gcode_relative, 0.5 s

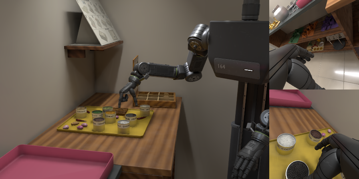R 285 -471 106, 9 27 -96, 94 -34 0, 53, tips 12 -5 104, 13 84 105, 5 37 63, -9 33 55, -18 32 50. L 267 149 4, 0 0 -100, -98 18 0, 81, tips 13 10 103, 18 -89 104, 3 -90 105, -11 -90 102, -24 -88 86. Base. Camera 1141 583 521, -63 -74 -24, -76 65 0

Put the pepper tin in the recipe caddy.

T1 G91 G1 X-12.8 Y8.2 Z-1.8 A-3.5 B1.6 C-3.3 S35.3
T1 M100 (thumb) 0.1 9.5 1.8
T1 M100 (index) 0.0 -9.0 1.3
T1 M100 (middle) 0.0 -0.6 -1.2
T1 M100 (ring) 1.1 -0.1 -0.2
T1 M100 (little) -0.4 0.9 -0.3
T2 G91 G1 X-0.2 Y0.3 Z0.0
